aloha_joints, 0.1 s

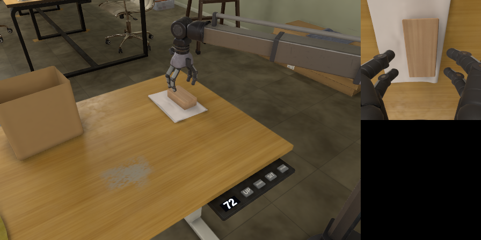R joints 77 232 232 0 -90 115, 263 -919 916, 0 0 -100, -98 20 0, 83, tips 18 -49 146, 18 49 147, -18 49 147, -18 -49 147. Torso joints 832. Camera 1035 -218 1515, -59 -54 -61, -68 73 1
[1.343, 0.232, 0.232, -0.001, -1.570, 2.005, 0.66, 0.018, -0.049, 0.146, 0.018, 0.049, 0.147, -0.018, 0.049, 0.147, -0.018, -0.049, 0.147, 0.832]

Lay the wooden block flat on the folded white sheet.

[1.343, 0.232, 0.232, -0.001, -1.570, 2.005, 0.65, 0.018, -0.049, 0.146, 0.018, 0.049, 0.147, -0.018, 0.049, 0.147, -0.018, -0.049, 0.147, 0.852]
